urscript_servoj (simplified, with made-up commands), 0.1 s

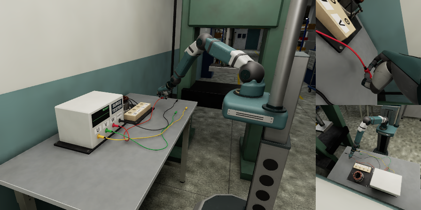R joints 25 61 84 -13 -28, 692 -291 66, 9 -36 -93, 99 -4 11, 2, tips 18 34 106, 18 57 108, 7 44 63. Torso joints 707. Base. Camera -16 1090 572, 45 -83 -34, -87 -48 2
servoj([0.4280, 1.0674, 1.4648, -0.2220, -0.4929])
rq_move(250)
set_thumb([0.018, 0.034, 0.106])
set_index([0.018, 0.057, 0.108])
set_middle([0.007, 0.044, 0.063])
set_torso([0.707])
set_base([0.000, 0.000, 0.0000])

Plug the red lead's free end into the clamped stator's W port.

servoj([0.3863, 1.0343, 1.5229, -0.2797, -0.3109])
rq_move(254)
set_thumb([0.018, 0.038, 0.104])
set_index([0.019, 0.052, 0.105])
set_middle([0.007, 0.045, 0.063])
set_base([0.000, 0.000, 0.0001])
